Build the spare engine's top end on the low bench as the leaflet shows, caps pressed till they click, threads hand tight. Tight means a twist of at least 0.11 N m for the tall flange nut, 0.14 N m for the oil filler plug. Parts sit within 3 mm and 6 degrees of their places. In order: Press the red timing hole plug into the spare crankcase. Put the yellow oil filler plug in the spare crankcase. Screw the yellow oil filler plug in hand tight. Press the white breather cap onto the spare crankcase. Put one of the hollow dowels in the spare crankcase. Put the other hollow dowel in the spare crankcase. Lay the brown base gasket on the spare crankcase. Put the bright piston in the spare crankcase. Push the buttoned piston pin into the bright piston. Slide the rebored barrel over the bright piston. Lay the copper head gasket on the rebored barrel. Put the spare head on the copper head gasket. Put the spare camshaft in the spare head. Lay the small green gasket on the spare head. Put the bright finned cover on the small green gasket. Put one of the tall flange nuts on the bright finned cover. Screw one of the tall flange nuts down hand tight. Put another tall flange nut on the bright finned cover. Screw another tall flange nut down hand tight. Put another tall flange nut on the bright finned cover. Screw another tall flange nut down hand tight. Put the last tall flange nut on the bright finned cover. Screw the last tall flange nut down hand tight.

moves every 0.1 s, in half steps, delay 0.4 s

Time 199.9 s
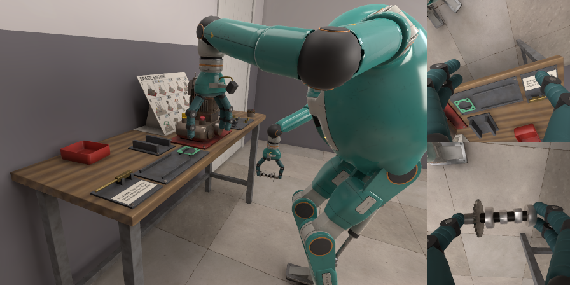C520 R580650554500600500407500538093t500444646i512554647m488554647e643557574 L496552418500600500425500434103t500561646i512440647m488440647e540504359

B502493440
B502494452
B501496466
B500498484
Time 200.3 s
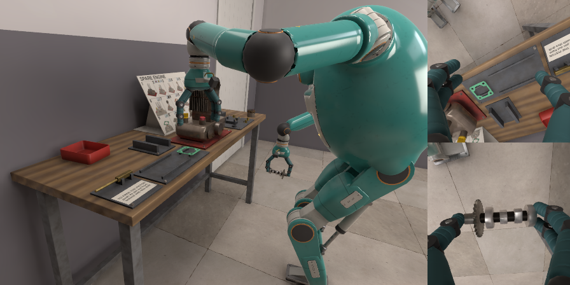C520 R595650563500600500415500552093t500444646i512554647m488554647e657557573 L489551443500600500415500448103t500561646i512440647m488440647e524504374

hold
hold
hold
hold
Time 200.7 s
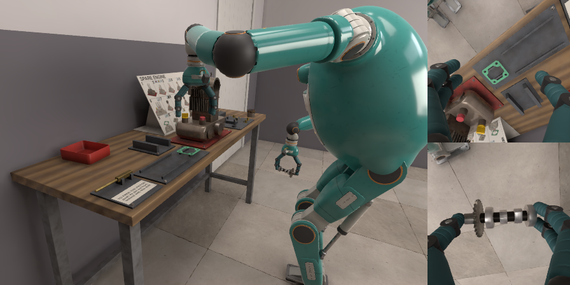C520 R607651569500600500423500563093t500444646i512554647m488554647e673557569 L486551463500600500409500459103t500561646i512440647m488440647e510504393

hold
R497488503497500500500 L506490515503508500500
R494474508495498503500 L510480532506516499500
R489460514491498505500 L514474540507520498500
R488450518488498506500 L514472540507520498500
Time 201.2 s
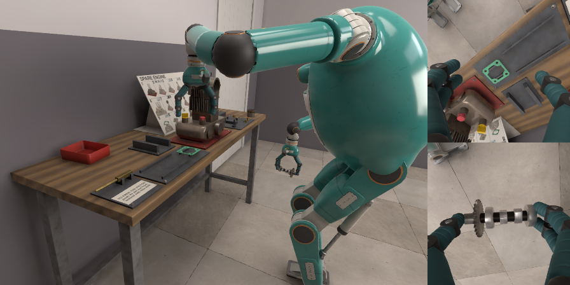C520 R606650568500600500422500563093t500444646i512554647m488554647e673557569 L486551463500600500409500459103t500561646i512440647m488440647e510504393

R484436523487496507500 L516470544508522499500
R481424526482496509500 L518466551510526500500
R476414530481496511500 L520464555512528502500
R475410531478494511500 L519464553510528500500
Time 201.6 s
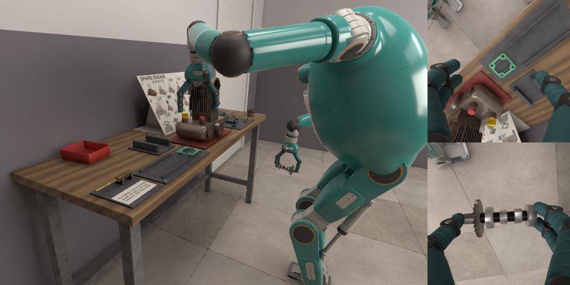C520 R605646570498600496422501562093t500444646i512554647m488554647e674554572 L488548468501600503405502468103t500561646i512440647m488440647e509504396

R475408534478494511500 L519466553511528499500e487488536
R475408534479496514500 L519466553512526502500e486474530
R474408533479496514500 L520466552512526502500e488474531
R473410530477494512500 L518466551512526502500
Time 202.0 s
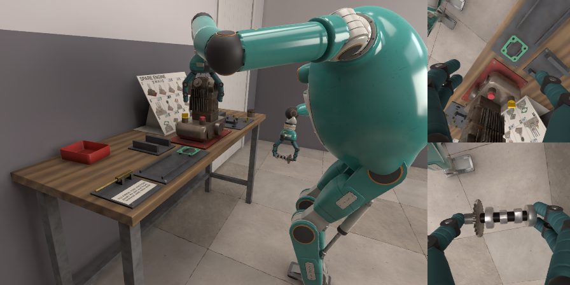C520 R601630575492598484420503560093t500444646i512554647m488554647e676547581 L492541479502599510401503486103t500561646i512440647m488440647e506504403

R468410530477494512500 L515470545512522502500
R462414528479496514500 L513476538509518502500
R453416526479496514500 L514476534507518503500
R447418524479496514500 L510478532506516502500
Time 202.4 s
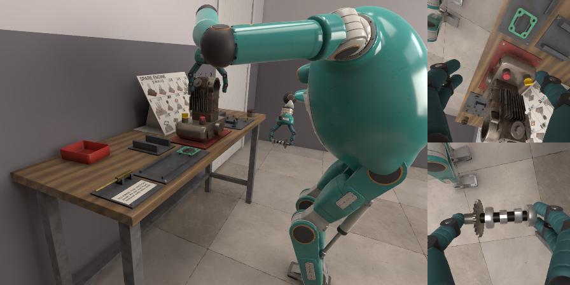C520 R595609582483593466417505555093t500444646i512554647m488554647e676536592 L496533492505598518400503509103t500561646i512440647m488440647e502499413

R441424522479496514500 L506488521504510501500
R434428518479496514500
R428436519479496514500
R421444521479496514500
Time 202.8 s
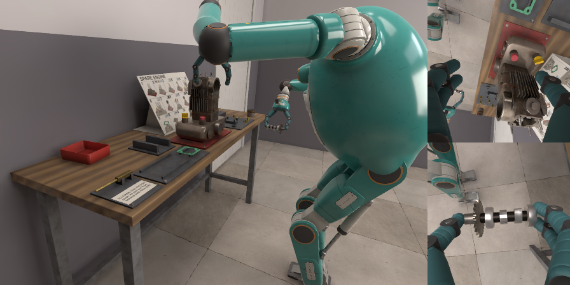C520 R587592587477585453415506552093t500444646i512554647m488554647e673533596 L499528500506597523402501522103t500561646i512440647m488440647e501498417

R414460523477496515500
R409472524479496516500
R407486526480498515500
R406494527480498515500
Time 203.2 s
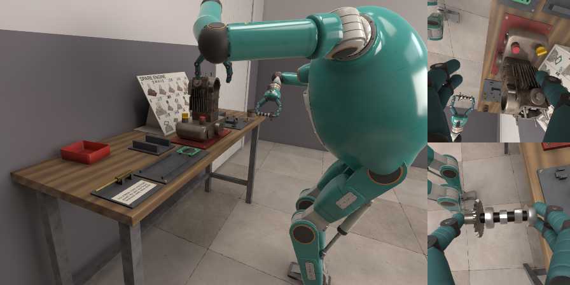C520 R571576592471573438412506548093t500444646i512554647m488554647e657534603 L500526502506597524404500526103t500561646i512440647m488440647e501498420

R410502525480498515500
R417510523484498513500
R435522520491500508500
R453532516
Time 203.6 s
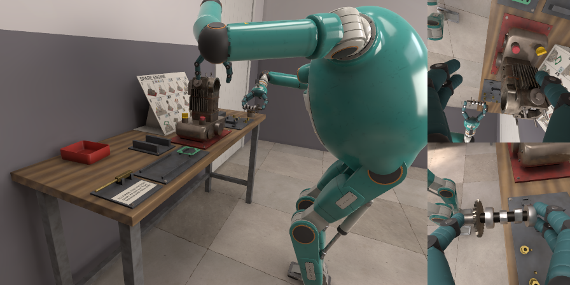C520 R554570596466560428411503545093t500444646i512554647m488554647e640537604 L500526502506597524403500526103t500561646i512440647m488440647e501498419

R472534513
R482528509502500501500
R492516504
hold
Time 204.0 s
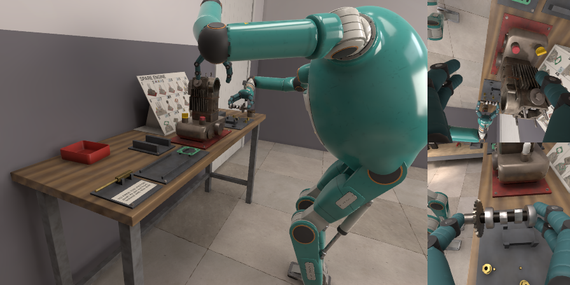C520 R536572601463547420410501543093t500444646i512554647m488554647e618537602 L500526502506597524403500526103t500561646i512440647m488440647e501498419

hold
hold
hold
hold
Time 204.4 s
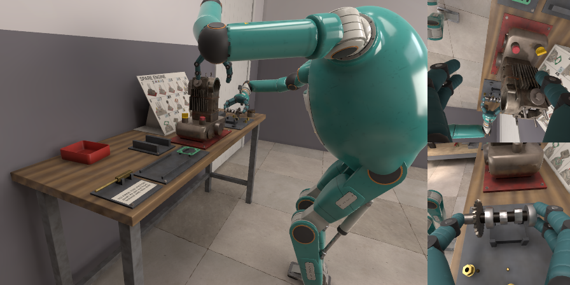C520 R532579603462547420410500543093t500444646i512554647m488554647e609536601 L500526502506597524403500526103t500561646i512440647m488440647e501498419

hold
R499498502 L500500497
hold
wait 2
R500502500
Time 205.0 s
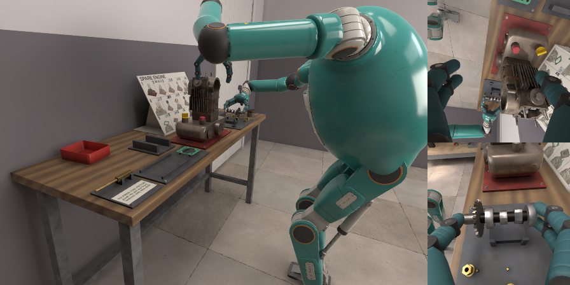C520 R532578603462547420410500543093t500444646i512554647m488554647e609536601 L500526502506597524403500526103t500561646i512440647m488440647e501498419

R500506500
R500508500
R501510498
R501510498
R500510500
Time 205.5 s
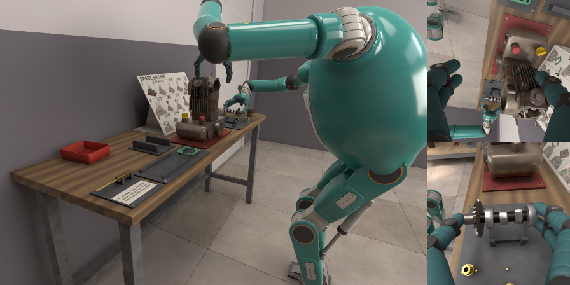C520 R532579603462547420410500543093t500444646i512554647m488554647e609536601 L500526502506597524404500526103t500561646i512440647m488440647e501498419

R500510500
R500510500498500499500
R500510500
R500510500
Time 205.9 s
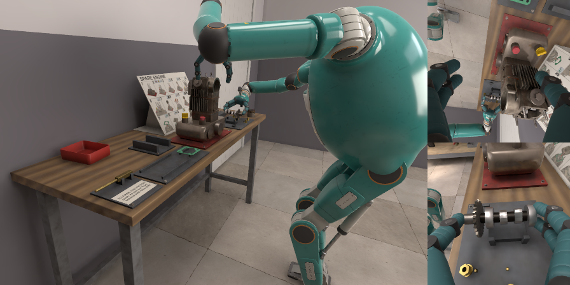C520 R532581603462547420410500543093t500444646i512554647m488554647e607536600 L500526502506597524403500526103t500561646i512440647m488440647e501498419

R500510500
R499510502
R500508500
R500508500
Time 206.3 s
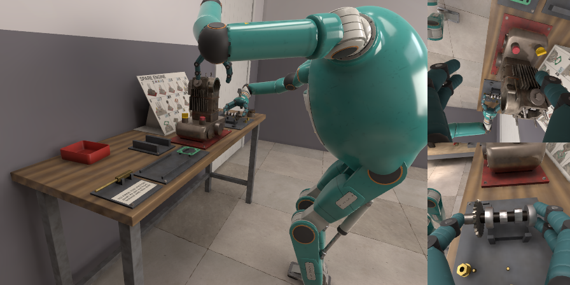C520 R532583603462547420410501543093t500444646i512554647m488554647e606536600 L500526502506597524403500526103t500561646i512440647m488440647e501498419

R500510500
R500510500
R500508500
hold
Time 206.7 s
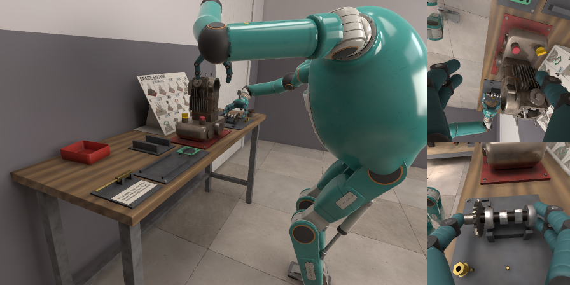C520 R532586603462547420410501543093t500444646i512554647m488554647e604536599 L500526502506597524403500526103t500561646i512440647m488440647e501498419

hold
R500498500
hold
hold
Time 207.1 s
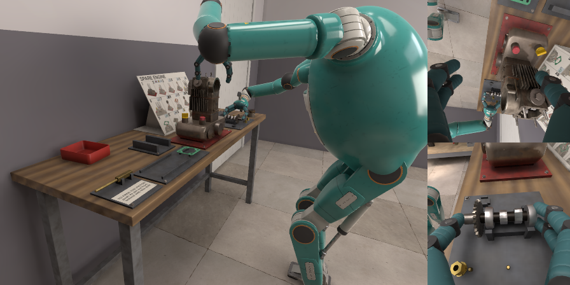C520 R532588603462547420410501543093t500444646i512554647m488554647e602535598 L500526502506597524404500526103t500561646i512440647m488440647e501498419

hold
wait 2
R498500499t500520500i500484500m500484500
R498500499502500501500t500503500i500497500m500497500
Rt500499500i500501500m500501500
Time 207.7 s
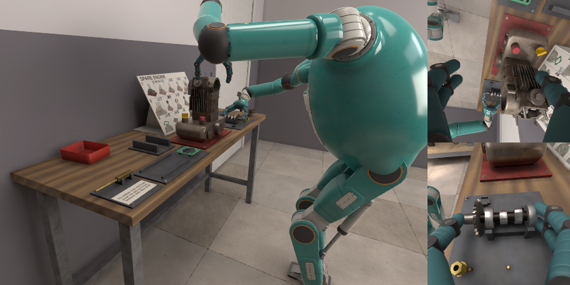C520 R532588603462547420410501543093t500444646i512554647m488554647e602535598 L500526502506597524403500526103t500561646i512440647m488440647e501498419

Rt500498500i500503500m500503500
R500502500500500503500t500497500i500503500m500504500
R500502500t500494500i500506500m500506500
R502498501498500499500t500491500i500508500m500507500
R502490501t500494500i500506500
R506470505500500497500t500498500
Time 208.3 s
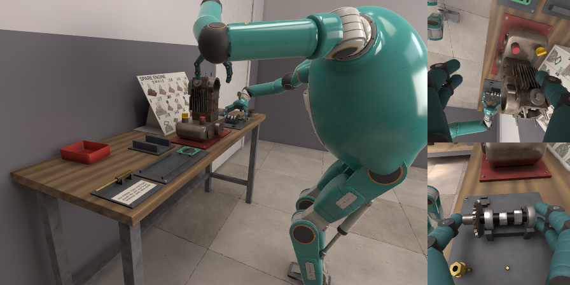C520 R531588603462547420410499543099t500440645i512557647m488557647e603535598 L500526502506597524403500526103t500561646i512440647m488440647e501498419

R509452508t500501500
R510442510
R508448509t500501500
R506468505
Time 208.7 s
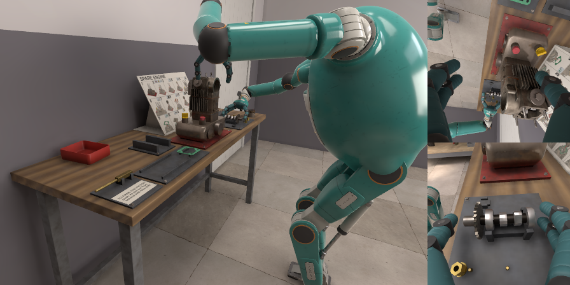C520 R532585603462547420410501543113t500433645i512564647m488564647e605536599 L500527502506597524403500526103t500561646i512440647m488440647e501498419

hold
hold
hold
Re503494505
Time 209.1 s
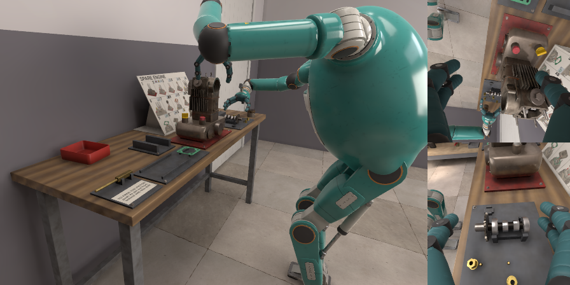C520 R534575605462548420410501543112t500434645i512564647m488564647e610535602 L500526502506597524404500526103t500561646i512440647m488440647e501498419

Re508486512
R499498502e510478516
R499498502e507476516
Re507474516
Re506474515
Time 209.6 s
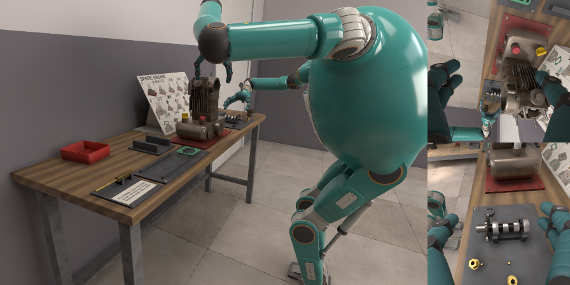C520 R534575605463547420410501543112t500434645i512564647m488564647e611534603 L500527502506597524403500526103t500561646i512440647m488440647e501498419

Re504474514
Re503474513
R499500502e501474511
Re497472510
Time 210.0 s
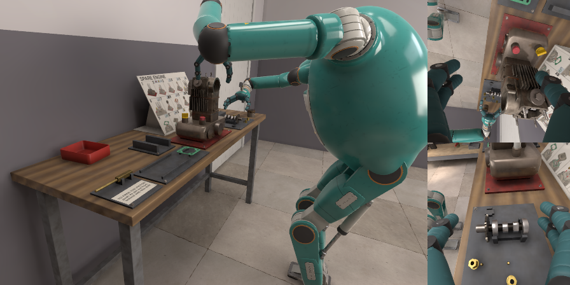C520 R534575605463547420410501543112t500434645i512564647m488564647e612530606 L500526502506597524403500526103t500561646i512440647m488440647e501498419

Re500474510
R500498500502500501500e498474509
Re497472510
R499498502
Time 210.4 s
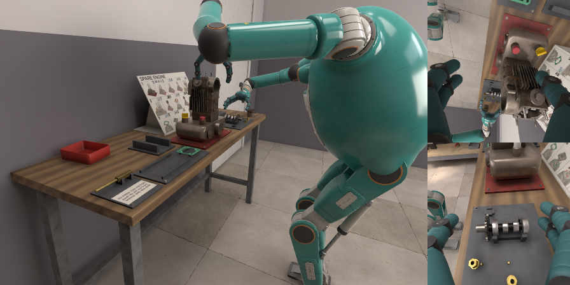C520 R534575605463547420410501543112t500434645i512564647m488564647e612523610 L500527502506597524403500526103t500561646i512440647m488440647e501498419

R500502500
hold
hold
R511494496517502501500t500508500i500493500m500493500
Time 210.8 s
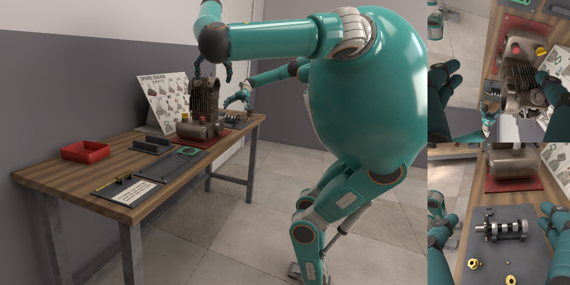C520 R534575605463547420410501543112t500434645i512564647m488564647e612518611 L500526502506597524404500526103t500561646i512440647m488440647e501498419

R519488492533504504500t500512500i500489500m500488500e583460531
R524482489539504506500t500511500i500489500m500488500e590456526
R526482487541506507500t500508500i500489500m500488500e587452519
R528476487544514512500t500505500i500489500m500488500
